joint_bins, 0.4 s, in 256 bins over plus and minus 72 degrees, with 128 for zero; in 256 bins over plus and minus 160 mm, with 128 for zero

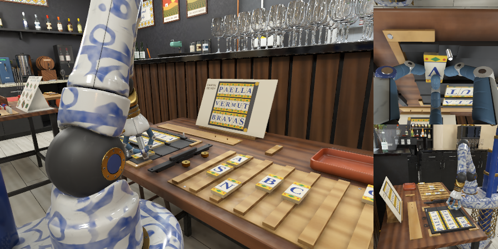R joints -20 22 37 121 -42 39 26, 359 296 -2, 25 0 -97, 48 87 12, 23, tips 0 -31 132, 22 14 132, -2 1 129. Torso joints 389. Base. Camera -63 -344 291, 68 69 -25, 70 -71 -4

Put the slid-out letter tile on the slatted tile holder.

129 127 128 129 128 127 128 14 128 128 128 128 128 128 129 128 127 128 128 128 128
